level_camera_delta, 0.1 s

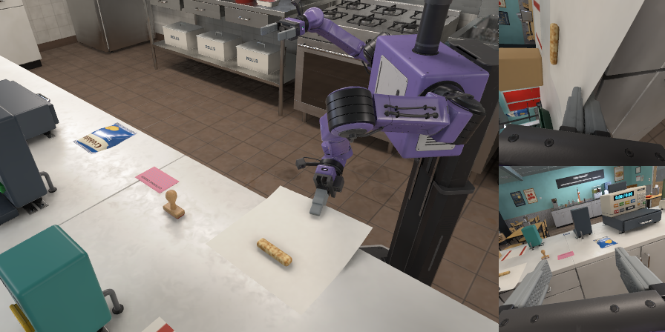R 78 408 1436, -81 7 -58, -58 3 82, 94. L 168 695 765, -37 45 -81, 30 89 35, 6. Camera 1595, -1 58 82, 100 2 0

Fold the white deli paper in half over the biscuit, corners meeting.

R501500500 L494462492510500491494
